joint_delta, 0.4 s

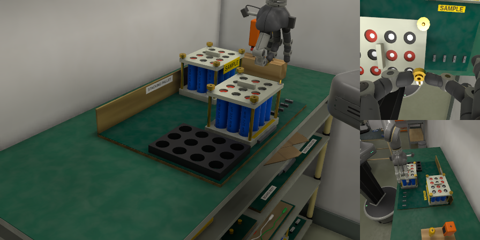R joints -60 53 -77 121 45 71 -6, 527 6 207, 6 1 -100, 42 -91 2, 17, tips 0 -22 158, 30 99 175, 0 18 160, -30 94 176. Torso joints 839. Base. Camera -394 843 623, 77 -45 -45, -50 -87 2

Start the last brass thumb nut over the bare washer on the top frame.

R580390617486500440149485t500505498i500501500m500493497r500500500 T499 B500500500
